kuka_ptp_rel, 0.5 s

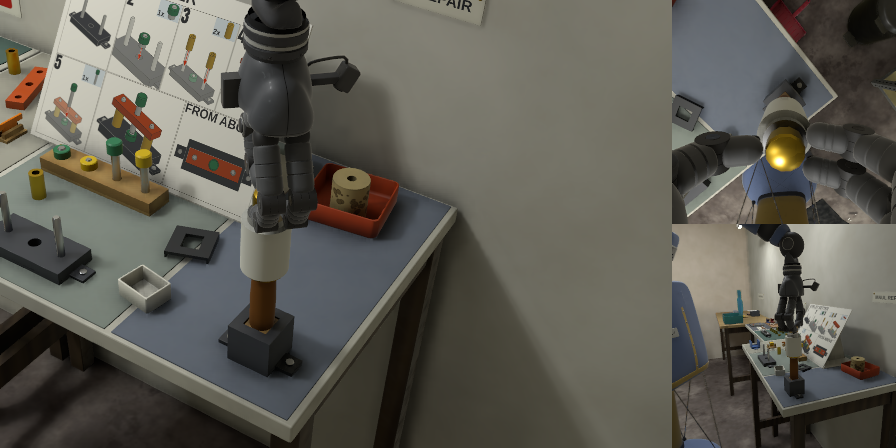R joints 153 14 -144 108 -41 48 -85, 705 -91 224, 0 0 -100, -15 -99 0, 33, tips 0 -28 159, 15 26 160, -15 27 160. Torso joints 463. Base. Camera 416 -749 756, 39 69 -61, 90 -43 9

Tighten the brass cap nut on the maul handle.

PTP_REL {A1 1.56, A2 -1.81, A3 -2.85, A4 0.06, A5 4.14, A6 1.29, A7 -50.44}
SET_torso({t1 -1.1})
